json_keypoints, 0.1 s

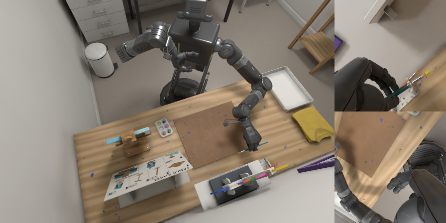R 348 77 439, -47 84 -28, 26 -17 -95, 72, tips 15 3 124, 24 90 126, 6 90 125, -10 41 66, -21 40 59. L 546 526 109, 26 43 -86, -73 -50 -47, 4, tips 15 -38 125, 24 -57 125, 6 -57 125, -10 -43 56, -22 -42 51. Base. Camera 955 176 1145, -40 -16 -90, -35 94 -1
{"right": {"points": [404.7, -23.3, 472.3, 336.0, 85.0, 482.5, 360.4, 69.2, 394.7], "thumb": [15.0, 2.8, 124.4], "index": [24.0, 90.1, 125.9], "middle": [6.2, 90.4, 125.4], "ring": [-9.9, 40.7, 66.0], "little": [-21.2, 39.6, 59.3]}, "left": {"points": [515.0, 473.9, 212.2, 537.6, 519.6, 102.9, 555.2, 531.6, 114.2], "thumb": [15.2, -37.7, 124.7], "index": [24.1, -56.8, 125.2], "middle": [6.4, -56.8, 125.4], "ring": [-10.0, -42.9, 56.1], "little": [-22.2, -42.1, 50.9]}, "base": [0.0, 0.0, 0.000]}

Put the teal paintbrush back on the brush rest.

{"right": {"points": [404.7, -24.1, 472.3, 336.0, 84.1, 482.8, 360.4, 68.5, 394.8], "thumb": [15.1, 2.2, 124.4], "index": [24.0, 90.0, 125.9], "middle": [6.1, 90.6, 125.4], "little": [-20.9, 39.6, 59.4]}, "left": {"points": [517.3, 484.7, 209.9, 541.5, 528.4, 100.3, 556.1, 538.5, 109.4], "thumb": [15.5, -47.7, 121.7], "index": [23.3, -52.3, 124.3], "middle": [5.9, -53.3, 124.2], "ring": [-10.2, -42.3, 55.9], "little": [-21.9, -42.1, 50.9]}, "base": [0.0, -0.2, 0.000]}
